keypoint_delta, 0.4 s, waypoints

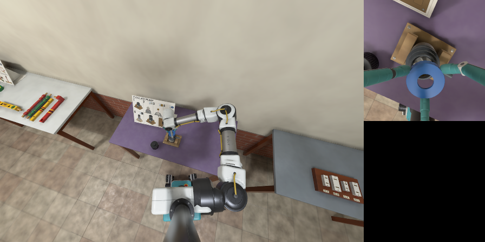R -90 1034 443, 0 100 -1, 95 -1 -32, 51, tips 0 -30 198, 28 17 199, -29 18 199. Base. Camera 1217, 0 88 48, 100 0 0

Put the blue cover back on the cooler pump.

R498523504510499493485500512t500526492i464479486m537480486 B500500500
